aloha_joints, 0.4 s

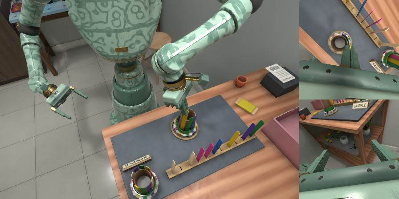R joints -22 41 -8 98 -70 50 -115, 324 -241 847, 50 80 -33, 83 -55 -6, 110. L joints 92 35 -106 101 -147 102 92, 501 212 987, 25 29 -92, 79 -61 2, 0. Torso joints 403. Base. Camera 803 70 1495, -59 4 -81, 12 99 -4
[1.604, 0.604, -1.847, 1.771, -2.568, 1.782, 1.614, 0.00, -0.378, 0.714, -0.131, 1.710, -1.227, 0.870, -2.001, 1.00, 0.403, 0.000, 0.000, 0.000]

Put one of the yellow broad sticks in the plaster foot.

[1.580, 0.600, -1.850, 1.752, -2.578, 1.762, 1.619, 0.00, -0.378, 0.714, -0.131, 1.710, -1.227, 0.870, -2.001, 1.00, 0.403, 0.000, 0.000, 0.000]
